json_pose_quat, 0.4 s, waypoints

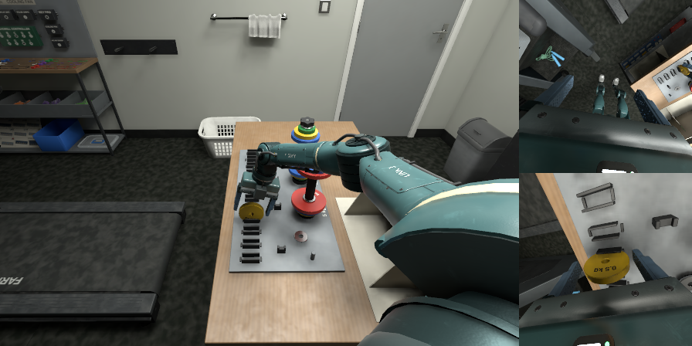R 567 -365 58, 8 26 -96, -57 -78 -26, 93. L 547 180 496, 0 0 -100, 0 -100 0, 110. Base. Head -36 39. Camera 99 -51 657, 63 -46 -63, -59 -81 0
{"right": {"position": [0.567, -0.365, 0.058], "rotation": [0.138, -0.944, 0.299, 0.001], "gripper": 0.093}, "left": {"position": [0.547, 0.180, 0.496], "rotation": [0.000, -1.000, 0.000, 0.000], "gripper": 0.110}, "base": [0.000, 0.000, 0.000], "head": [-0.633, 0.677]}

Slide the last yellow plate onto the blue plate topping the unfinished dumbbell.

{"right": {"position": [0.568, -0.362, 0.048], "rotation": [0.137, -0.944, 0.300, -0.001]}, "head": [-0.639, 0.677]}
